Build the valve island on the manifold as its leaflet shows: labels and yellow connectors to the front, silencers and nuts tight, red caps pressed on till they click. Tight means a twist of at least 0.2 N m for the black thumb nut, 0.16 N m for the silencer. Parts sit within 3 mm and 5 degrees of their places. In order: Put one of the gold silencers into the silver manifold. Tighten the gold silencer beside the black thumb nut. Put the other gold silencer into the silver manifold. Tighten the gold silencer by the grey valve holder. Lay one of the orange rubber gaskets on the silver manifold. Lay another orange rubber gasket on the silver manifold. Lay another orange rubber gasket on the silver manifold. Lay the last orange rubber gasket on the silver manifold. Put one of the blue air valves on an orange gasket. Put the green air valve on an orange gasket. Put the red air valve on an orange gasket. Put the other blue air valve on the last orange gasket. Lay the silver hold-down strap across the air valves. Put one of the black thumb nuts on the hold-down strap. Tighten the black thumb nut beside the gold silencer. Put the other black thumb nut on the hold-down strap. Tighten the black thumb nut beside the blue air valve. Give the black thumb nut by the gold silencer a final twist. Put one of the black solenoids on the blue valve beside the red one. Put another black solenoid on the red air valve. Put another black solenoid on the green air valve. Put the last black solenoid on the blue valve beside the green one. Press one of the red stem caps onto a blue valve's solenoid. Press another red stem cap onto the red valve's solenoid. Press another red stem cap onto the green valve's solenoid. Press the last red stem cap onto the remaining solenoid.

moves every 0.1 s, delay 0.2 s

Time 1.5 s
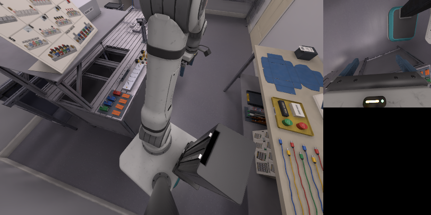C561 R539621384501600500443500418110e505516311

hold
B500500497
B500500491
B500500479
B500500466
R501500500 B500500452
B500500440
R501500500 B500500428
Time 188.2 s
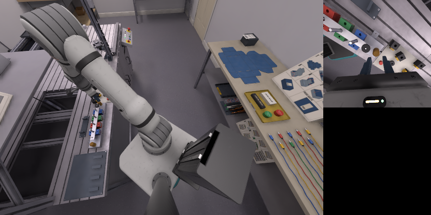C561 R384664359500600500418500558032e437538322

R499508518500447500500
R499508518500447500500
R499508518500447500500
R500508517501447500500
R499507517501447500500
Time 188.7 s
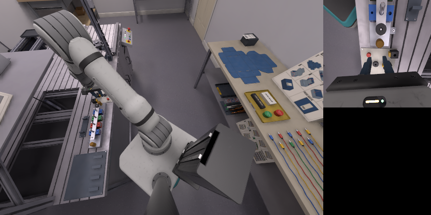C561 R383668368500600500406500465032e435543328

R499508517500447500500
R499509517500448500500
R500510517500451500500
R500509512500462500500
R500508507500476500500
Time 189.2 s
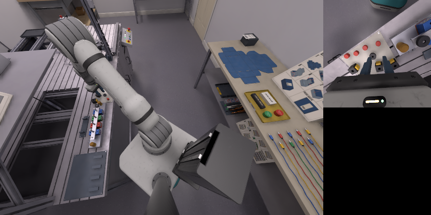C561 R383672376500600500466500406032e433549334

R500506503501489500500
R500504501
hold
R500500500500500500500
hold
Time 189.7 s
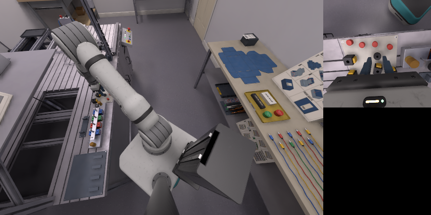C561 R383676381500600501514501401032e432552337

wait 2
R500508500
R499515499
R499516500
R500511500
R501507500
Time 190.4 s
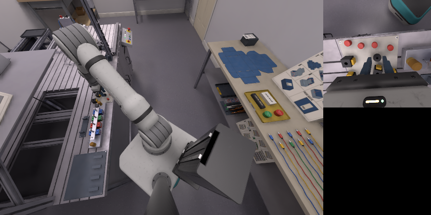C561 R383680381500600500514500401032e431554338

R500504500
R500502500
hold
R500500500500500500468
hold
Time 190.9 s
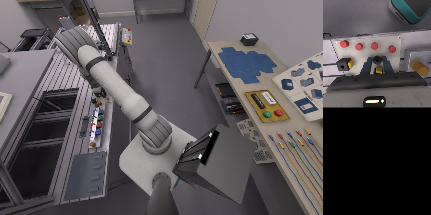C561 R383683381500600501514501401032e430557339

hold
hold
hold
hold
hold
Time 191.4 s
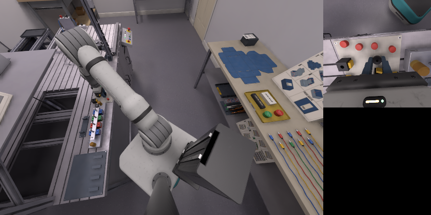C561 R383683381500600501514501401025e429557339

hold
R500490499
R501478497500498500500
R501464490500492501500
R502457481500484500500
R503459468500473500500
R505467457499464499500
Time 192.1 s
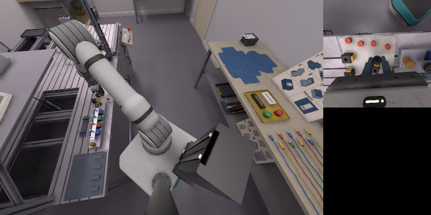C561 R383675379500600501519501402025e432551336

R506476450499458499500
R506483446500454500500
R506489444500453500500
R506491444500452500500
R506493444499452500500
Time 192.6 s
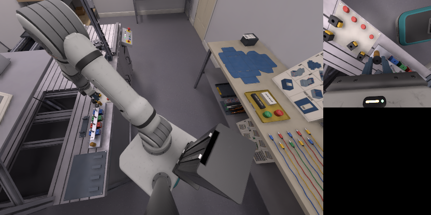C561 R385659354500600501581501441025e439535320

R506493444499452500500
R506493444499452500500
R506492444500452500500
R506494443500452500500
R506496443499452500500
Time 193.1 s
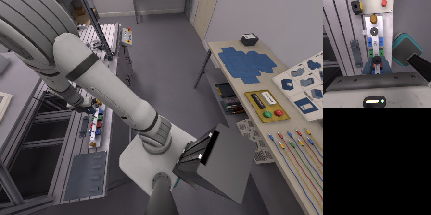C561 R388655327500600500599500517025e444527304

R506502445499454500500
R506508450499457500500
R504515461500466500500
R502520474500477500500
R501519486499488500500
